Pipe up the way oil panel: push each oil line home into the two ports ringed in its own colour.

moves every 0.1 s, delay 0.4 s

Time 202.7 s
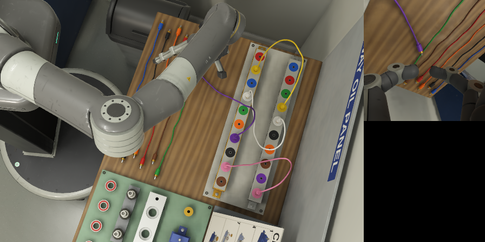C577 R511829376481598502407482468018t500478658i530625657m500519660r470624657e465726303

hold
R502509496
R504520492
R506529490e502521496
R508533489e501526494
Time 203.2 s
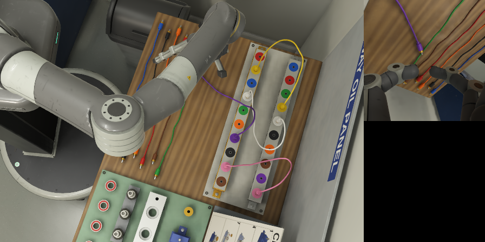C577 R511829376481598502407482467018t500478658i530625657m500519660r470624657e465726303

R506531490e501524496
R504527492
R502520496
R501513499500499499500
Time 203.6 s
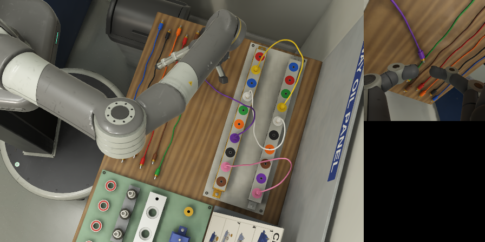C577 R513840372480598502407482467018t500478658i530625657m500519660r470624657e466734302

R500506500
R499503500500500500500
Rt500499502
Rt500503502m500496501
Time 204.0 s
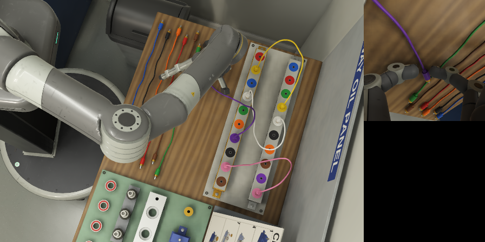C577 R514849369480598502407482467018t500478658i530625657m500519660r470624657e467741302

Rt500504501m500495500
Rt500504501
Rt500503501m500495500
Rt500503501m500495500
Rt500503501m500495500
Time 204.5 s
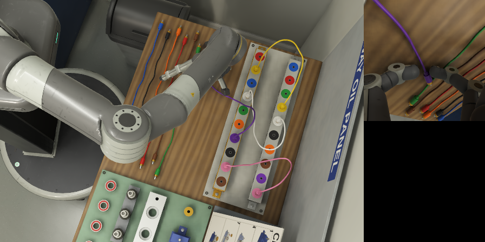C577 R515850370482598502407483467012t500481657i530625657m500516660r470624657e467741301

Rt500503501m500495500
Rt500503501m500495500
Rt500503501m500500499
R499501500t500504501m500501500
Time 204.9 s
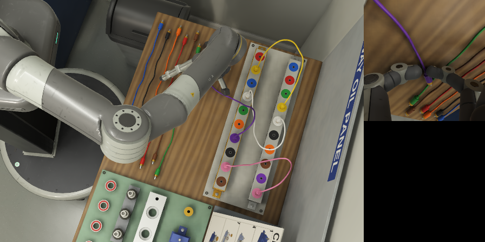C577 R515850370482598502407483467004t500484657i530625657m500512660r470624657e467741301

R499499500
R499494500t500504501
R499489500t500504500
R500483500t500505500
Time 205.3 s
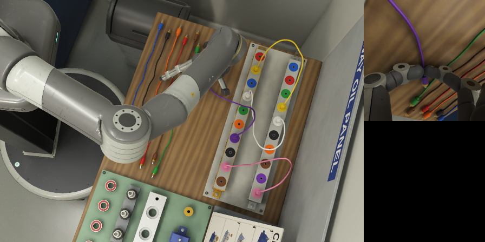C577 R515850369481598502407483467000t500488657i530625657m500510660r470624657e467741301

R500479500t500505499m500499499e496489496
R500479500t500503497i500498501m500493496r500498501
R500482500t500506495i500495504m500486492r500493506
R500489500t500508493i500493506m500482489r500492506
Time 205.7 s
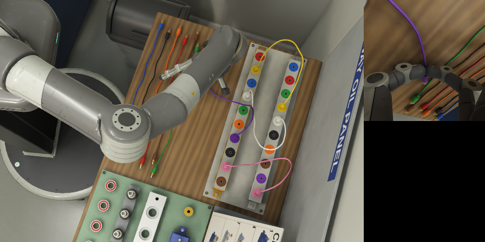C577 R514847369481598502407483467000t500491659i530625657m500511661r470624657e466737301

Ri500492506m500483490r500492506
Ri500492506r500492506
Ri500492506r500492505
Ri500492505r500492505
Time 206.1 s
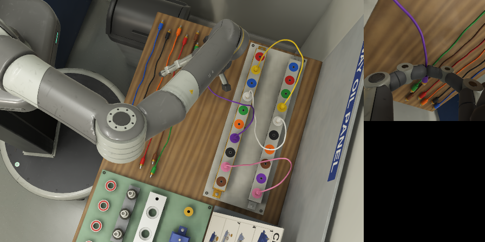C577 R514838369481598502407483467000t500492658i530622659m500511661r470621660e465733301

Ri500492505r500492505
Ri500492505r500492505
R500498498i500492505r500493504
R500491492498499498500i500492505r500492504
